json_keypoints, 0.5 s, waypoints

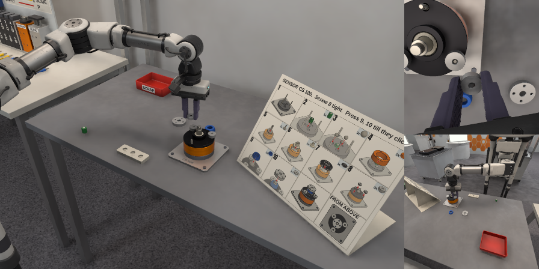R 709 -346 108, 0 0 -100, -26 96 0, 23. Base. Camera -76 -910 693, 69 46 -57, 55 -83 0
{"arm": {"points": [709.9, -345.7, 227.9, 715.1, -366.5, 107.9, 703.7, -325.0, 107.9]}, "base": [0.0, 0.0, 0.000]}

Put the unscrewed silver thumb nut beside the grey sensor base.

{"arm": {"points": [759.7, -309.4, 151.7, 764.1, -325.3, 31.7, 755.3, -293.4, 31.7]}, "base": [-0.2, 0.1, 0.000]}
